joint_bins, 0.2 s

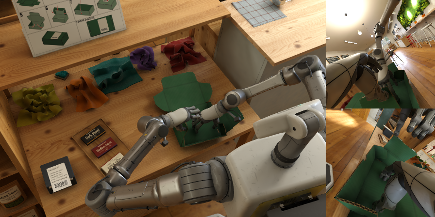R joints 72 41 -112 89 -53 12 121, 517 -35 18, 1 1 -100, 11 99 1, 74, tips 11 6 134, 25 97 135, 7 96 135, -11 96 131. L joints 17 49 -36 127 88 -37 -38, 480 70 157, 12 -56 -82, -16 80 -58, 68, tips 12 -10 134, 25 -94 135, 7 -94 135, -11 -95 131. Torso joints 803. Base. Camera -277 500 1433, 55 -21 -81, -29 -95 5

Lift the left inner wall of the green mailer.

128 128 128 128 128 128 128 184 128 128 128 128 128 128 128 129 128 128 128 128 112 139 150 118 177 122 81 164 128 128 127 128 128 128 128 128 128 128 128 128 128 128 128 128
